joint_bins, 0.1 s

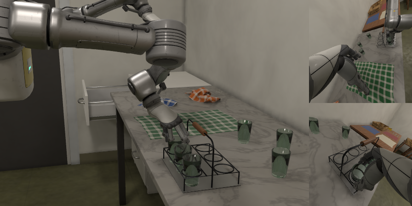R joints 83 20 -96 87 -123 96 -18, 582 -21 880, 24 9 -97, 37 -93 1, 65, tips 12 11 134, 26 91 136, 7 93 135, -11 44 67. L joints 48 78 -26 107 100 -73 -13, 620 375 1163, 0 0 -100, -63 78 0, 104, tips 9 10 133, 25 -112 135, 6 -113 135, -11 -113 131. Torso joints 784. Base. Camera 216 -1063 1319, 26 93 -26, 96 -27 0

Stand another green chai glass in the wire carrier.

132 131 130 133 132 131 128 161 128 128 128 128 128 128 128 128 128 128 128 128 128 128 128 128 128 128 128 255 128 128 128 128 128 128 128 128 128 128 128 128 128 128 128 128
